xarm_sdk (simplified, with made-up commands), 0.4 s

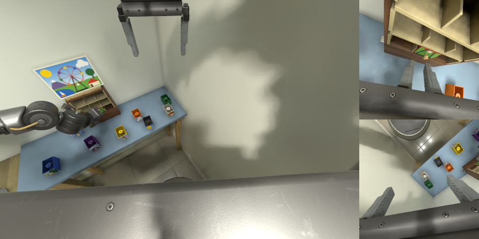R 440 30 480, 0 0 -100, 0 100 0, 110. L 525 419 97, 66 13 -74, 48 -83 29, 20. Base. Camera 121 -4 637, 55 -3 -84, -6 -100 0
right.set_servo_cartesian([440.1, 29.9, 480.1, -180.0, 0.0, -180.0])
right.set_gripper_position(850)
left.set_servo_cartesian([524.5, 419.0, 96.6, 158.6, -37.7, 43.6])
left.set_gripper_position(158)
base.move(0.0, 0.0, 0.0)

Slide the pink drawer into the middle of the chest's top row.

right.set_servo_cartesian([439.6, 30.1, 480.2, -180.0, 0.0, -180.0])
left.set_servo_cartesian([463.1, 475.1, 79.0, 170.8, -38.8, 45.4])
